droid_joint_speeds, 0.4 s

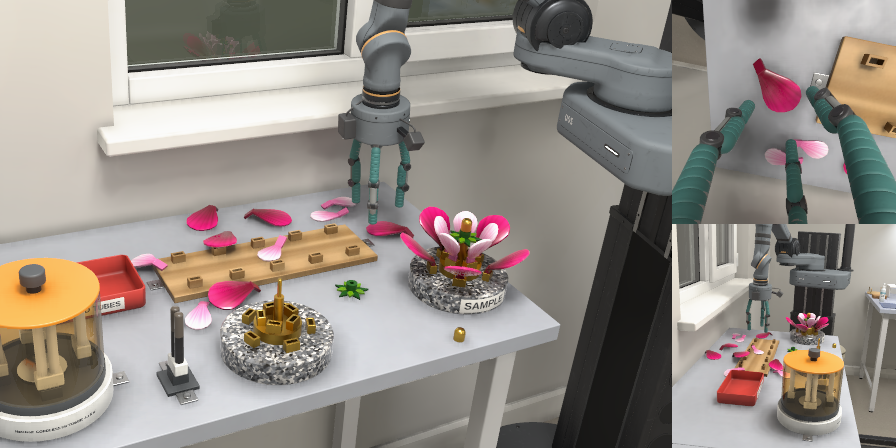R joints 40 -34 44 130 -15 11 29, 440 -141 52, -7 -3 -100, 43 90 -6, 76. Torso joints 866. Base. Camera 950 1155 746, -28 -84 -47, -96 28 7

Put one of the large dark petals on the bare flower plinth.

[-0.01, 0.08, 0.16, -0.05, 0.14, -0.14, -0.15, 0.41, 0.000, 0.000, 0.000, 0.000]
